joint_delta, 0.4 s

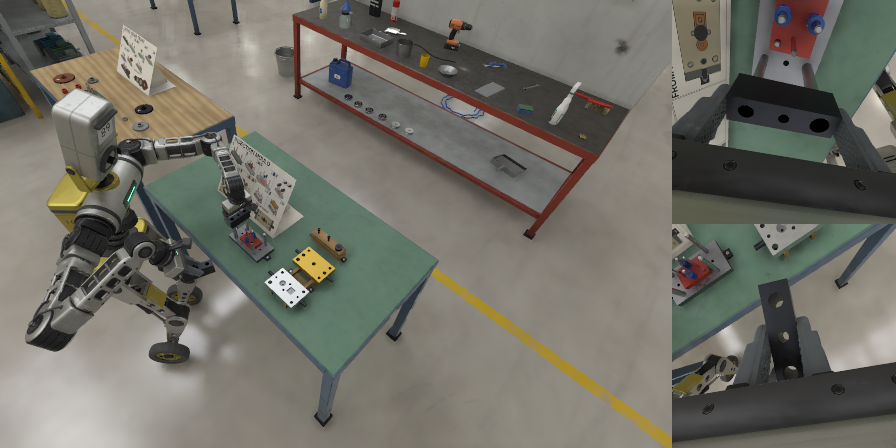R joints 127 81 -96 124 -78 83 20, 394 -291 1160, 45 21 -87, 42 -91 0, 26. L joints 86 22 -84 89 -91 101 22, 448 76 985, -9 9 -99, -71 -70 0, 96. Torso joints 437. Base. Camera 736 -887 2108, 8 63 -77, 100 -5 7

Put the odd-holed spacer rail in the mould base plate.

R502501502500502502500488 L474500483499474473493488 B500500500
